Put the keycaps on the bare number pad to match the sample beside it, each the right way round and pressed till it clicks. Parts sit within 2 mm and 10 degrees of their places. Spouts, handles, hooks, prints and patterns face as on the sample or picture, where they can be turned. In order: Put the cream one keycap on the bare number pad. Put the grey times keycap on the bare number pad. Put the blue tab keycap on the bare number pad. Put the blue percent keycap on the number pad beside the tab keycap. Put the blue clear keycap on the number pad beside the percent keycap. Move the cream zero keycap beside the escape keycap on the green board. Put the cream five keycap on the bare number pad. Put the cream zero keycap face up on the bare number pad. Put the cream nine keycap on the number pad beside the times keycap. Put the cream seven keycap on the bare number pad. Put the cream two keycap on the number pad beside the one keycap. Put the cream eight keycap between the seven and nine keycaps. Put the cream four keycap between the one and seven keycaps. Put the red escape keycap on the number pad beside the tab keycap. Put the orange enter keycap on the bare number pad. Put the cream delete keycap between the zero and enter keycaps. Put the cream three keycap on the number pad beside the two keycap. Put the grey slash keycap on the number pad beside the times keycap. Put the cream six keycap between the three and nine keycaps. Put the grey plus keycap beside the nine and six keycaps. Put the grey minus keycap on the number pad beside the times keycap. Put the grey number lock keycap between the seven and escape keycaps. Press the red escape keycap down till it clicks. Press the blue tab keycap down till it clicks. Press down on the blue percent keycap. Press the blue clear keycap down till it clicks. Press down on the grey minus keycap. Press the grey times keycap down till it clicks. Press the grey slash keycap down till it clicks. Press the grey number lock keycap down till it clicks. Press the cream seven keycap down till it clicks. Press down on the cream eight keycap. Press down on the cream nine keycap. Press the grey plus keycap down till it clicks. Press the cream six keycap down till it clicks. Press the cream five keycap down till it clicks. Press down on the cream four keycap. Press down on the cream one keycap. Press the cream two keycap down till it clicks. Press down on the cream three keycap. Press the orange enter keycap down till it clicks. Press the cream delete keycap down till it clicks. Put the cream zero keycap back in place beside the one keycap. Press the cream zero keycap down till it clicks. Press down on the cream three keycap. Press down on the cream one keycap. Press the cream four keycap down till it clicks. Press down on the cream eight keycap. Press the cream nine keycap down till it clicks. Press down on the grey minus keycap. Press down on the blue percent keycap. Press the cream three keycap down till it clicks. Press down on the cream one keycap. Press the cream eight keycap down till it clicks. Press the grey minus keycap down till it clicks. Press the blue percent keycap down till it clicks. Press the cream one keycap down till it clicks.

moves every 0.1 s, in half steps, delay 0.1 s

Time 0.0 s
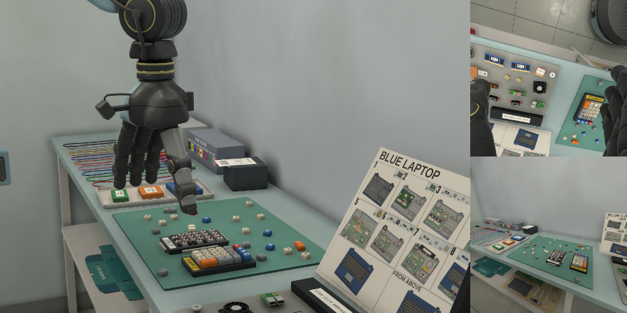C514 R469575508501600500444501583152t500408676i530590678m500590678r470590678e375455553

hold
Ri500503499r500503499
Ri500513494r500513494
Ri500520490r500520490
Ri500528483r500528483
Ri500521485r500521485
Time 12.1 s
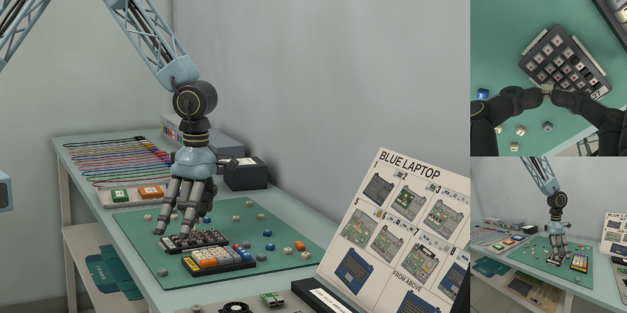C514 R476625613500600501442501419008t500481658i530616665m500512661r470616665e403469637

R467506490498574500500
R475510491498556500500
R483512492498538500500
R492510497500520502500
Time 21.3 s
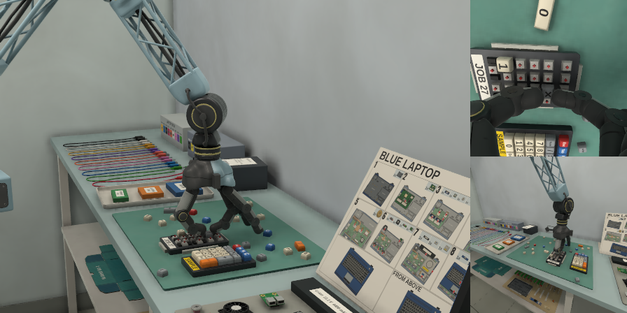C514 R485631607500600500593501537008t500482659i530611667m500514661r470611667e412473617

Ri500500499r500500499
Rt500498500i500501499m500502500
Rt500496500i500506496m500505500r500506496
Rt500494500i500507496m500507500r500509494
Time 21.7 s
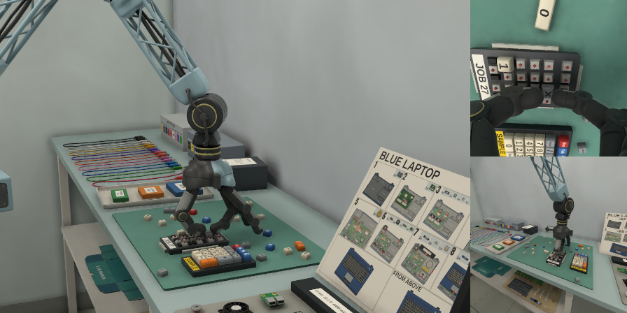C514 R485632607500600500593500537012t500480659i530612666m500516661r470613666e412473617

Rt500496499i500508495r500509494
Ri500507495r500507494
Ri500506495
Rr500503497
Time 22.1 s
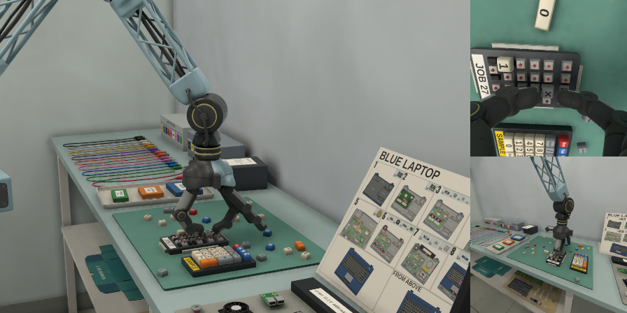C514 R485632607500600500593500537021t500476658i530622659m500521661r470623659e412473617

hold
R500498500
R500492500
R499484506500498500500
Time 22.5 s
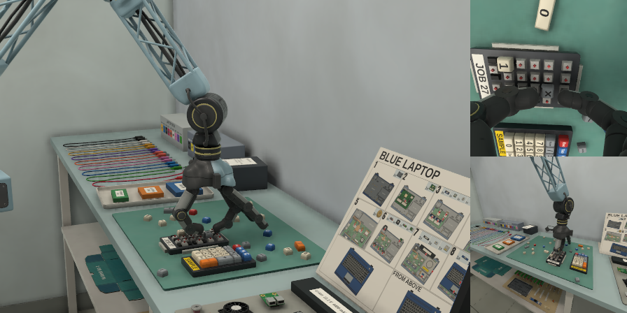C514 R485631607500600500593500537022t500476658i530624657m500521661r470624657e412473617

R497474527500488500500
R496470551500478500500
R494476575500468500500
R494488591500460500500
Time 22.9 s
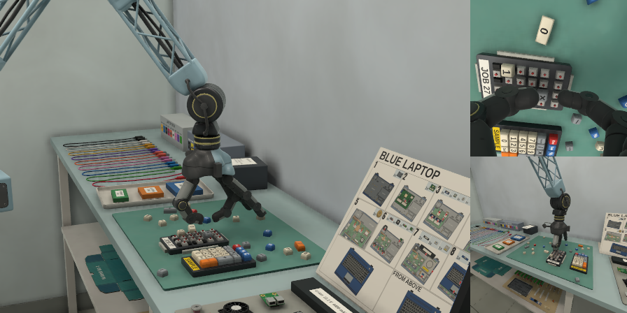C514 R484626617500600500587500550022t500476658i530624657m500521661r470624657e408470619

R493506601500458500500
R493518601500458500500
R492528593500460500500
R495532579500466500500
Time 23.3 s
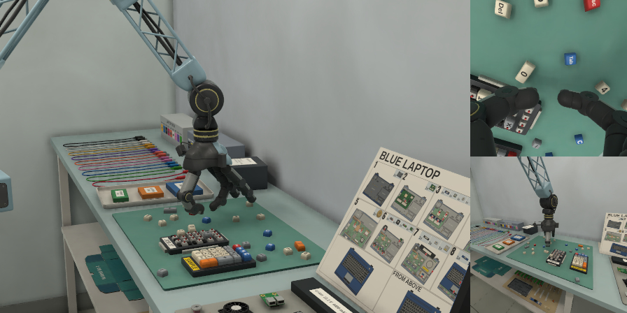C514 R483629638500600499568500574022t500476658i530624657m500521661r470624657e409471626

R496528551500478500500
R499520526502490500500
R499510508502496500500
hold
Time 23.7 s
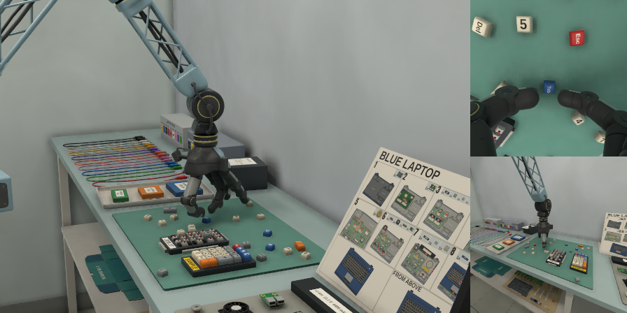C514 R482633645500600499559500580022t500476658i530624657m500521661r470624657e412474629

hold
hold
R500508498500502500500t500504500m500496499
R500516500t500505500m500494499
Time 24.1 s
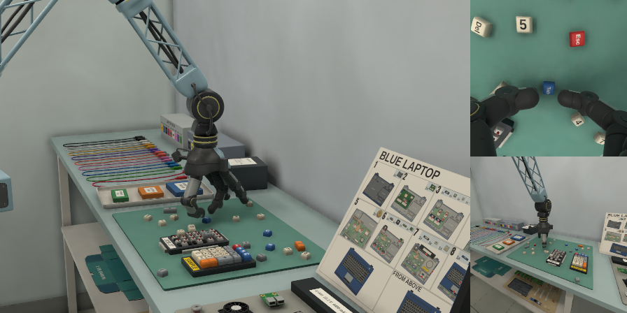C514 R482634645500600500560500580018t500478658i530624657m500520660r470624657e412474629

R500516500500502500500t500505500
Rt500504500m500495500
Rt500503500m500495500
R500500500t500503500m500495500
